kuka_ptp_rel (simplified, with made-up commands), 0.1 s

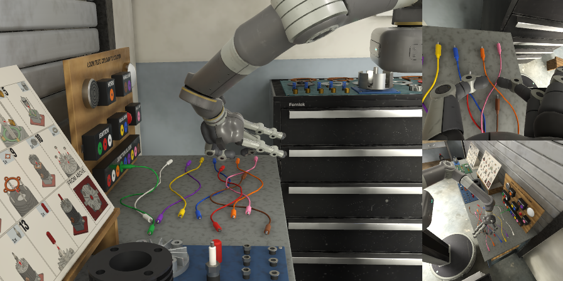R joints -57 96 -62 103 40 58 140, 494 -125 48, -21 -64 -74, -97 5 22, 15, tips 0 -20 158, 30 125 157, 0 18 160, -30 125 157. Torso joints 904. Base. Camera 275 1131 411, 22 -94 -24, -97 -22 -3

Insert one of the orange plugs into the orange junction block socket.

PTP_REL {A1 0.67, A2 -0.39, A3 0.25, A4 1.18, A5 2.81, A6 -3.34, A7 -1.21}
GRIP(15.5)
